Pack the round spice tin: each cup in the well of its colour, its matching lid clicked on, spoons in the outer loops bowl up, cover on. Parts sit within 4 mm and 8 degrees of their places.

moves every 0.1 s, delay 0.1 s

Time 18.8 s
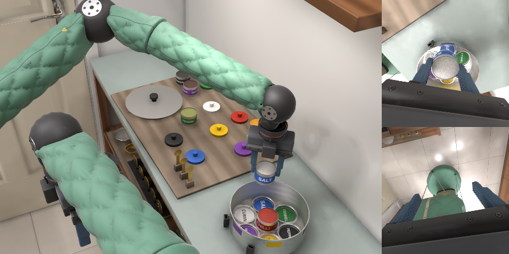C540 R445683392500600500545500411110e508625285 L552714456500600500598500479052e441633513

L500508499e509510496
hold
L498498500500500499500
hold
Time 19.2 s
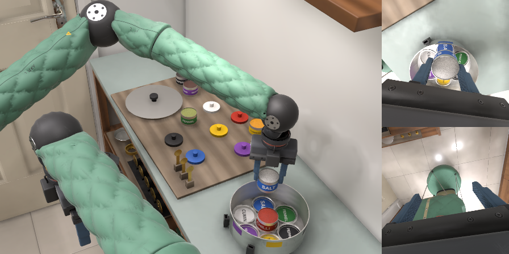C540 R445683392500600500545500411110e508624285 L553718455500600500598500483052e443635512

hold
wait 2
L499498501
L498498501
L498498501
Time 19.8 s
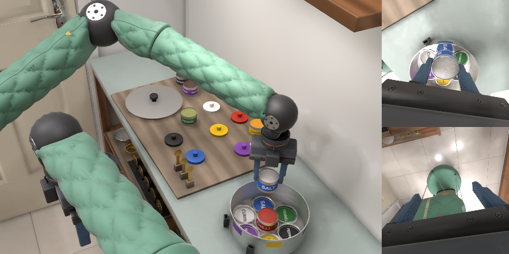C540 R445683392500600500545500411110e508624285 L553718455500600500599500483052e443635512

hold
hold
L499510500
L499522500
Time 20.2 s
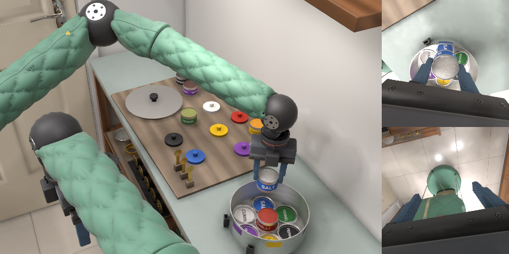C540 R445683392500600500545500411110e508624285 L553718455500600500599500483052e442635512

L498531501
L499532501e511520499
L498528501e511517497
L498518500
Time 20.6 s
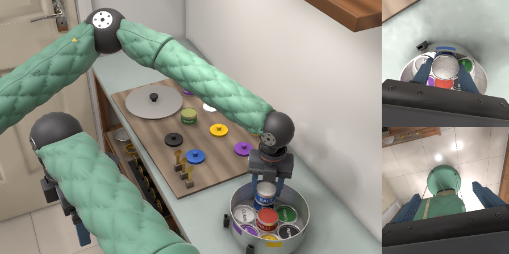C540 R445683392500600500545500411110e508624285 L553732455500600500598500483052e445641513

L498514500
L499511500
L499506500
hold
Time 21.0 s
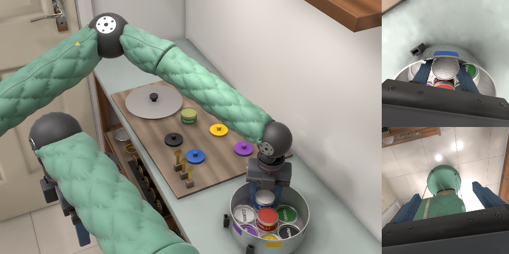C540 R445683392500600500545500411110e508624285 L553739455500600500599500483052e447644513

hold
L499499500500500500510
L499499500500500500508
hold
hold
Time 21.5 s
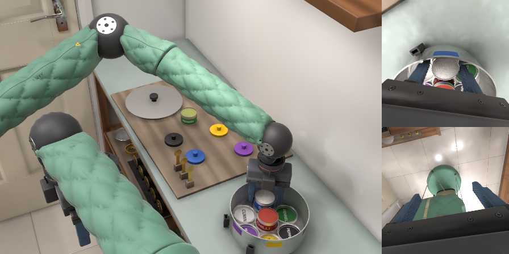C540 R445683392500600500545500411110e508624285 L553739455500600500598500483062e447644513

L498492501
L498481501
L498468501e499493497
L497457503e496486496
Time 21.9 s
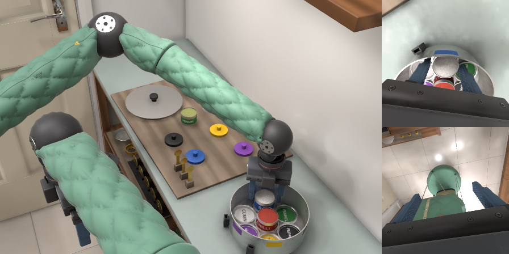C540 R445683392500600500545500411110e508624285 L553734455500600500599500483060e445641513

L492456512500503500500e490487504
L484466527500508500500e482493518
L477479541499512500512e477500528
L473491547499513500500e474505532
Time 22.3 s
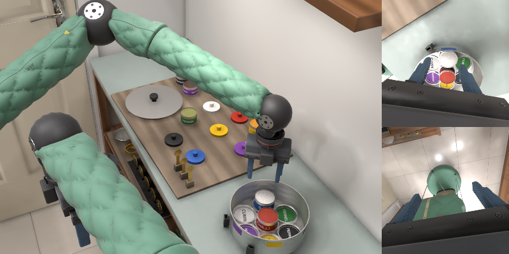C540 R445683392500600500545500411110e508624285 L550719461500600501597500477060e439635517

L472498548500514500500e473510533
L472499548500514501500e473511531
L472498547500514501500e473511529
L472498546500514500500e472511528
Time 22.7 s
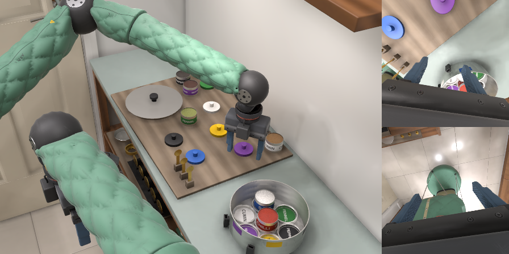C540 R445683392500600500545500411110e508625285 L538717481500600500590500457072e424636532

L472498548501514500500e470512528
L472499549501514500500e471513526
L472499548500514500500e471513524
L473499547500513500500e471513522
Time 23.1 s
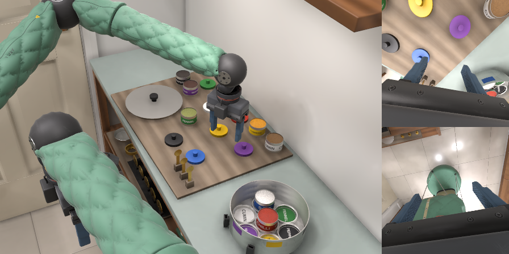C540 R445683392500600500545500411110e508625285 L525717505500600500578500437072e405641548

L473498547500513500500e471513520
L473498545500514500500e472512518
L472498547500514500500e472513517
L472498547501514501500e473514516
